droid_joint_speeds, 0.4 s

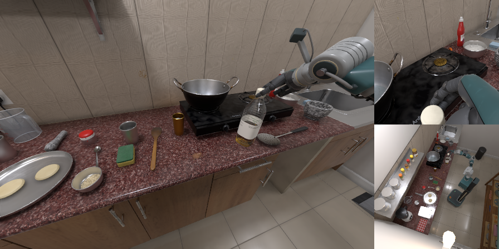R joints 118 66 -92 98 -104 66 -90, 627 -277 1115, 43 51 -75, 76 -64 1, 42, tips 15 17 124, 23 74 125, 6 74 125, -10 40 66, -22 39 60. Torso joints 556. Base. Head 2 35. Camera 141 -1 1295, 82 3 -58, 4 -100 0

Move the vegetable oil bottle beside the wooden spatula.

[0.00, 0.00, 0.00, 0.00, 0.00, 0.00, 0.00, 0.71, 0.000, 0.014, 0.000, 0.000, -0.016, 0.000, 0.000, -0.013, 0.000, 0.000, 0.000, 0.000, 0.000, 0.000, 0.000, 0.000, 0.000, 0.000, 0.000, 0.00, 0.00]
